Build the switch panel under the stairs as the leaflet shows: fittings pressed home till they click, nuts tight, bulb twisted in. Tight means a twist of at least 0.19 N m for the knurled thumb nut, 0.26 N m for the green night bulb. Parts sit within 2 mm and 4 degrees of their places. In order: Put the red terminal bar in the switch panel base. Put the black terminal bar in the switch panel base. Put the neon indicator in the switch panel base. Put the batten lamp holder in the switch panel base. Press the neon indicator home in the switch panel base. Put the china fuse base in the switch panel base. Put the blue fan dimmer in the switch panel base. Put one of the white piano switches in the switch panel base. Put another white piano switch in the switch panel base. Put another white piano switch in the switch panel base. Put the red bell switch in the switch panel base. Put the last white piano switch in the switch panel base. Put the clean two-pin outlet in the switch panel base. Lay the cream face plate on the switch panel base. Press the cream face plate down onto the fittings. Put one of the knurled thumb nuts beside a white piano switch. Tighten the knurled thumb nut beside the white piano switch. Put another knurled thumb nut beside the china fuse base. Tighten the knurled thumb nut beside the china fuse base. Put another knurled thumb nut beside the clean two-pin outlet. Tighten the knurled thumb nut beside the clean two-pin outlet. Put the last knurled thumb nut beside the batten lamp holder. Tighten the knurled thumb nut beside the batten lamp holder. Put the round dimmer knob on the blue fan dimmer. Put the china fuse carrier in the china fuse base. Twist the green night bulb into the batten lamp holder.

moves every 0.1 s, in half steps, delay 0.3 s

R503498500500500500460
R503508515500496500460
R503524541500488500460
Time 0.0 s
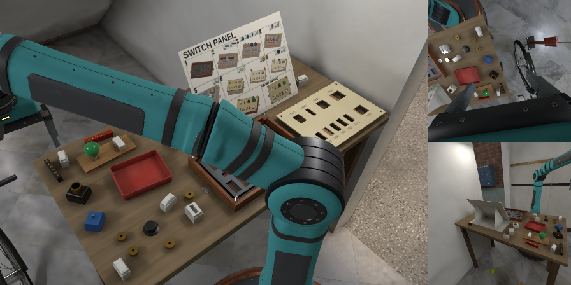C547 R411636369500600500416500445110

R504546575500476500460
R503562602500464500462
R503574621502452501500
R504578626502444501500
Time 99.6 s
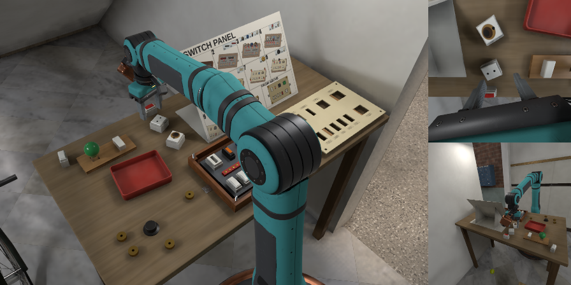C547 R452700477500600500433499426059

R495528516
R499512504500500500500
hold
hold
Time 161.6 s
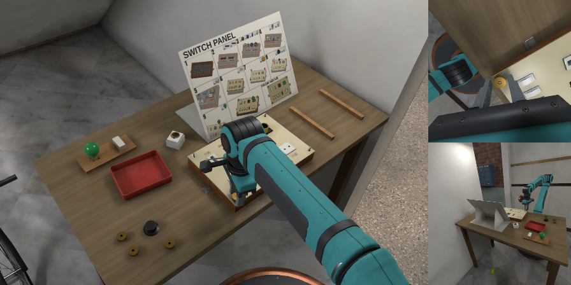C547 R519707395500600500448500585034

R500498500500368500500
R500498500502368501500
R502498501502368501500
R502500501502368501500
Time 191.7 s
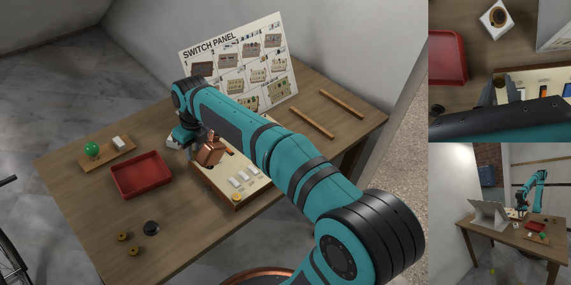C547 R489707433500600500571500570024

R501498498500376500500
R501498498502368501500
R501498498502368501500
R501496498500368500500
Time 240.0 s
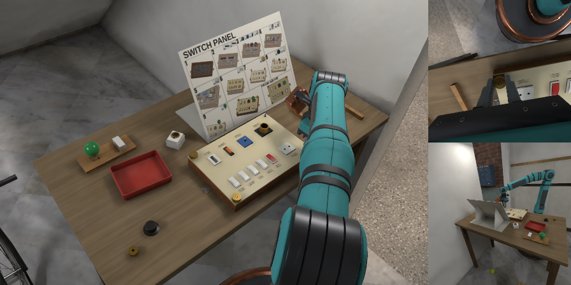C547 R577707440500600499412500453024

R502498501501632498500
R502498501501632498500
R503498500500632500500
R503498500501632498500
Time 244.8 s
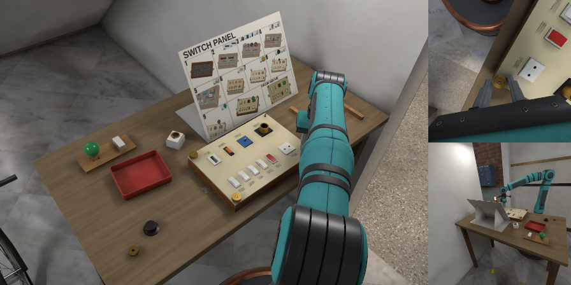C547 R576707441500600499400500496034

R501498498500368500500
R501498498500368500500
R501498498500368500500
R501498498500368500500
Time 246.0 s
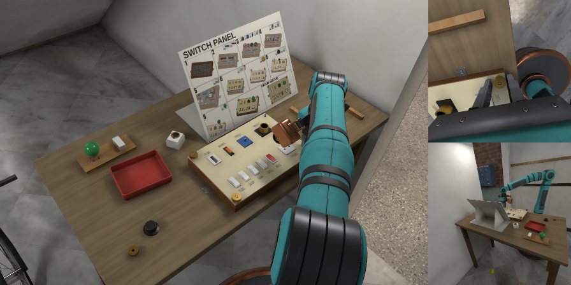C547 R577707441500600500571500430034

R500498497500594500500
R500498497500624500500
R500498497500632500500
R500498497500632500500
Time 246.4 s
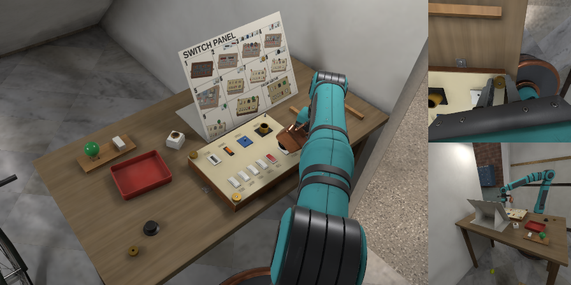C547 R577707441500600500570500429024

R501498498500632500500
R501498498502632501500
R500498500502632501500
R500498500502632501500
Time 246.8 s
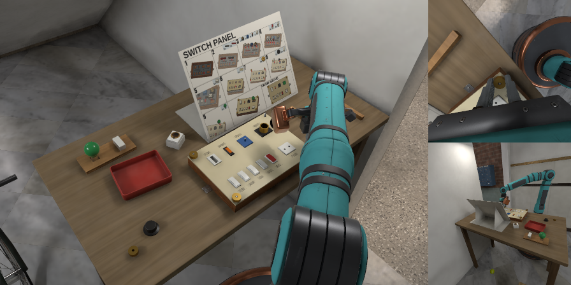C547 R577707441500600500497500400024

R500498500500632500500
R500498500501632498500
R500498500501632498500
R500498500503632500500
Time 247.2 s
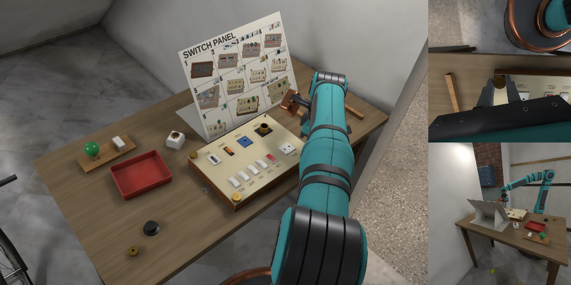C547 R577707440500600499433500426024

R500498500503632500500
R502498501501632498500
R502498501501632498500
R502498501501634498500
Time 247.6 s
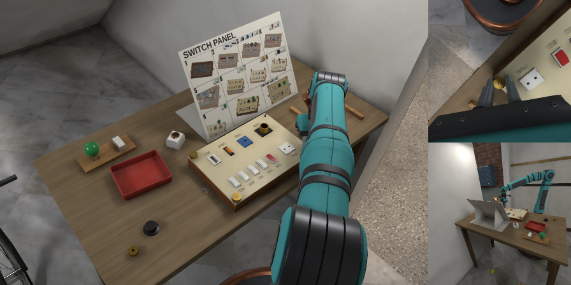C547 R576707440500600500400500508024

R503498500501634498500
R503498500500632500500
R503498500500632500500
R503498500500632500500
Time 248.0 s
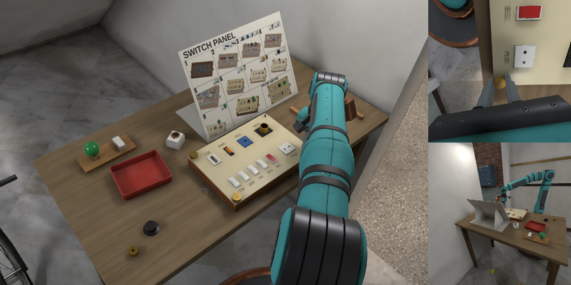C547 R576707440500600500437500578024

R503498500500632500500
R503498500500632500500
R503498500500632500500
R503498500500632500500
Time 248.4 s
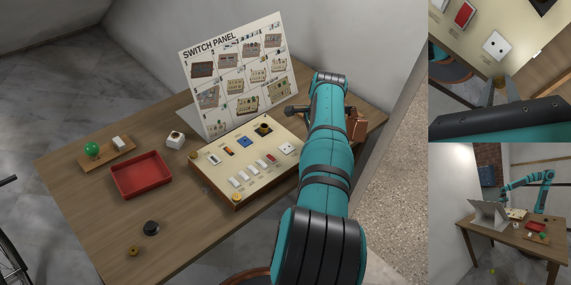C547 R576707441500600500513500599024

R501498498500632500500
R501498498500632500500
R502498497500632500500
R502498497500604500500
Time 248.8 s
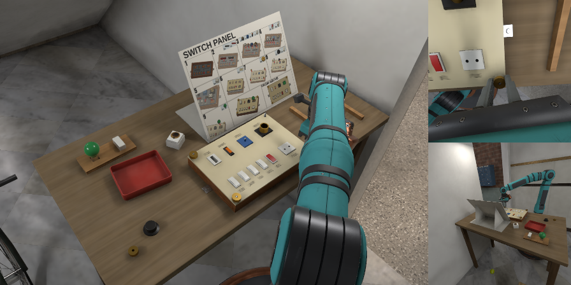C547 R576707441500600500581500559024

R502498497500560500500
hold
hold
hold
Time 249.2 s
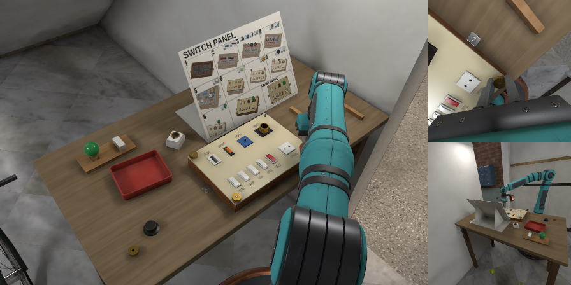C547 R577707441500600500600500498024

R501498498500492500515
R501498498500456500510
R501498498500412500500
R500498497500380500500
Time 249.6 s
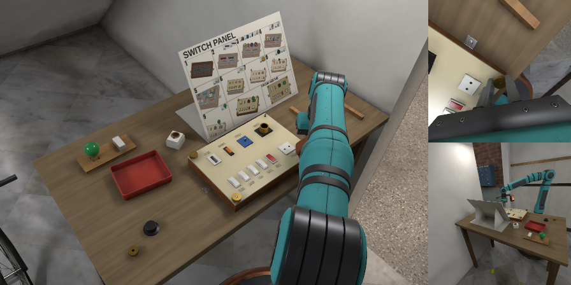C547 R577707441500600500600500496032

R500498497500370500500
R500498497500368500500
R501498498500368500500
R501498498501368498500
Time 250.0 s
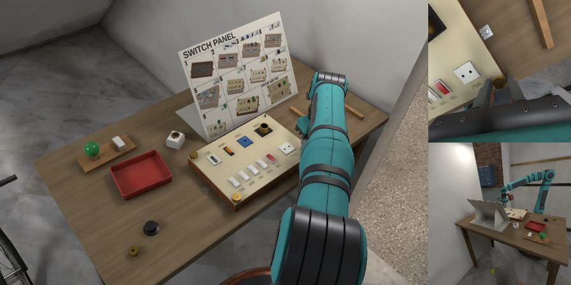C547 R577707441500600500584500555034

R501498498501368498500
R500498497501368498500
R500498497500368500500
R500498497500368500500
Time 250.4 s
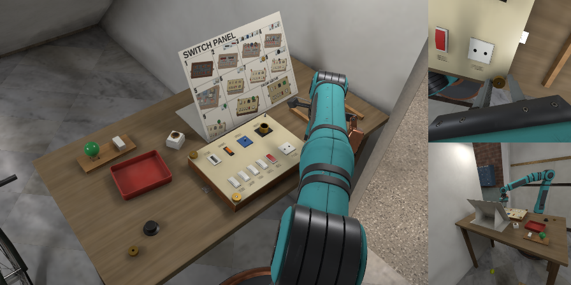C547 R577707441500600500528500596034

R501498498500368500500
R501498498500368500500
R501498498502368501500
R500498497502368501500
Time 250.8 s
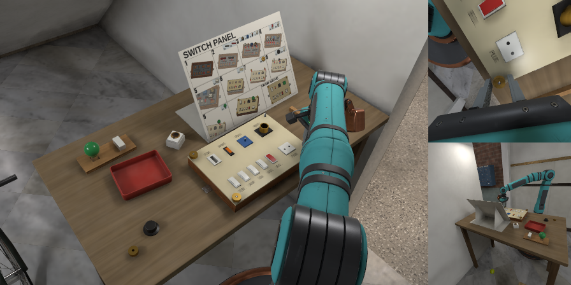C547 R577707441500600499449501586034

R501496496502368501500
R501496496500368500500
R501498498500368500500
R501498498500368500500
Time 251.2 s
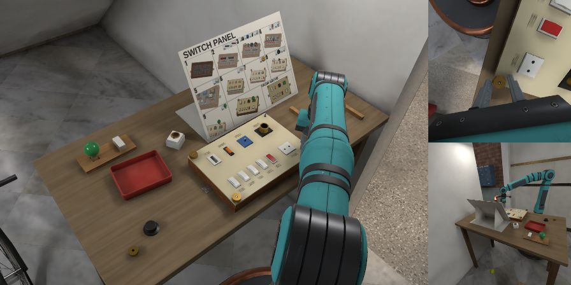C547 R576707441500600500401500513034

R501498498502382501500
R501498498502422501500
R501498498502478501481
R500498497500544500500
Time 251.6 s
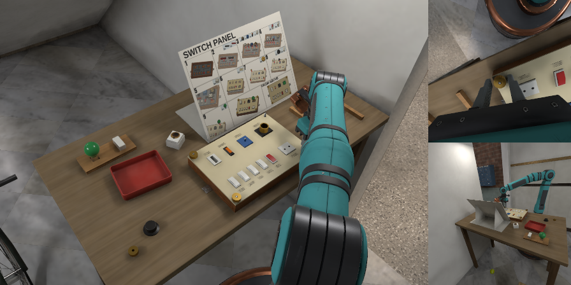C547 R577707441500600500421500438034

R500498497500594500500
R501498498500624500500
R501498498500632500500
R501498498500634500500
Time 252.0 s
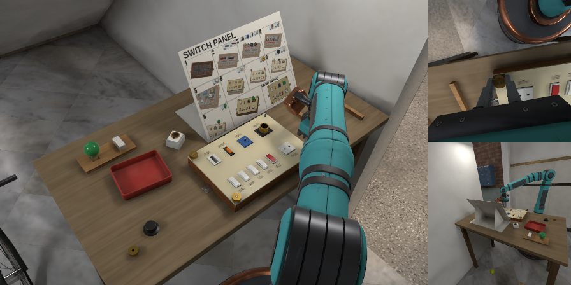C547 R576707441500600500415500447024

R501498498500632500500
R501498498500632500500
R501498498500632500500
R501498498500632500500
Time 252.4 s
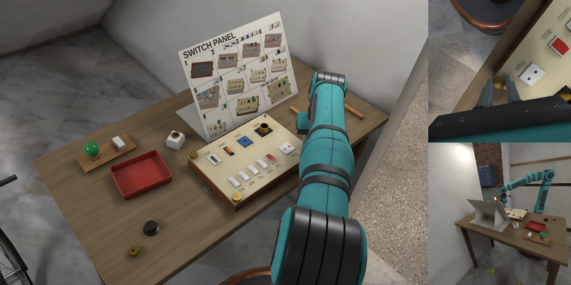C547 R576707441500600500403500525024

R501498498500632500500
R501498498500632500500
R501498498500632500500
R501498498500632500500
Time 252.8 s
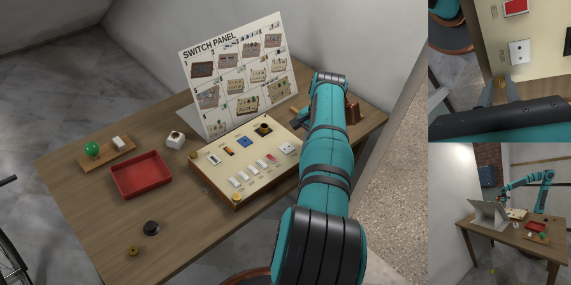C547 R577707441500600500442500582024

R501498498500634500500
R501498498500618500500
R500498500500588500500
R500498500500562500500
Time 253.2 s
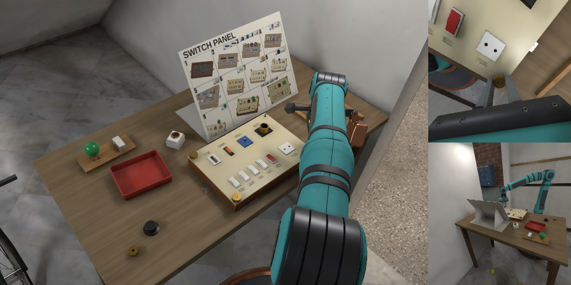C547 R577707441500600500529500596024

R501498498500550500500
R501498498500546500500
R501498498500500500500
hold
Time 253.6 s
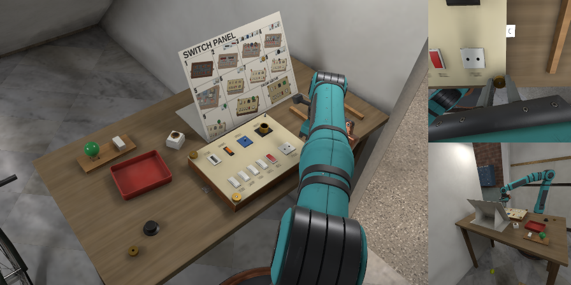C547 R576707441500600500566500575024

hold
hold
hold
R501498498500500500500
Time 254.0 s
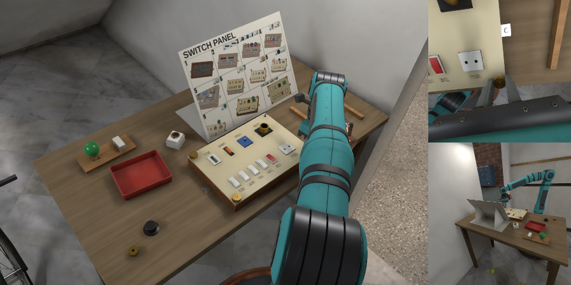C547 R576707441500600500569500572024

R502498497500510500500
R502498497502522501500
R502498497503532500500
R501498498501534498500
R501498498500534500500
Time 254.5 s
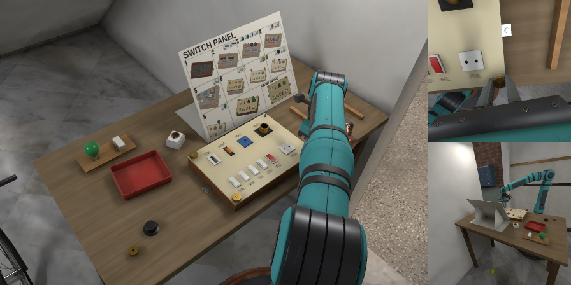C547 R577707441500600500573500569024

R501498498500534500500
R501498498500536500500
R501498498500536500500
R501498498500534500500
